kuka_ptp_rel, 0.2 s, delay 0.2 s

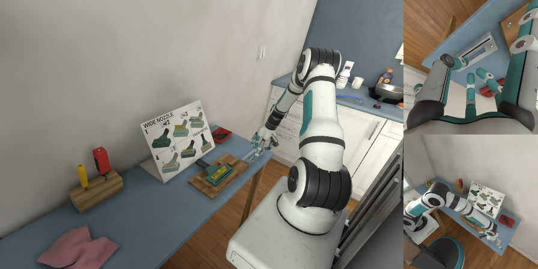R joints 59 45 95 18 35 -73, 406 -486 81, 21 0 -98, 98 -1 21, 24, tips 0 -21 147, 112 -36 130, 12 16 146, -11 16 147, -113 -37 129. Torso joints 685. Base. Camera 49 496 753, 52 -67 -53, -75 -65 8

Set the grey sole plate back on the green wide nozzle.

PTP_REL {A1 0.00, A2 0.87, A3 -0.33, A4 0.28, A5 -0.51, A6 -0.33}
